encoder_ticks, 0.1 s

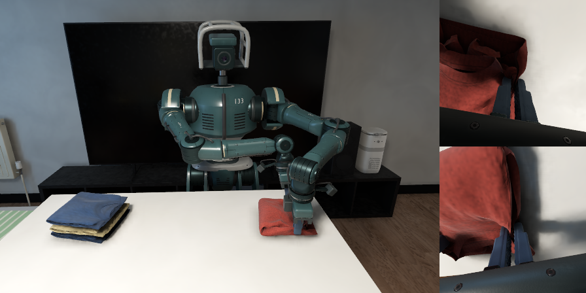R joints 74 -18 -85 72 -119 87 9, 392 213 877, 20 13 -97, -97 17 -18, 7. L joints 83 31 -90 72 -90 94 -57, 527 198 875, -17 5 -98, 98 -13 -18, 7. Torso joints 363. Base. Camera 1196 -48 1373, -94 3 -33, 3 100 -1
2892,1839,1079,2872,694,3040,2146,7,2998,2398,1027,2865,1026,3123,1403,7,363,0,0,2048

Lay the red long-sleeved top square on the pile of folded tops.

2900,1843,1091,2881,703,3046,2147,7,3012,2393,1024,2873,1022,3139,1418,8,363,0,0,2048
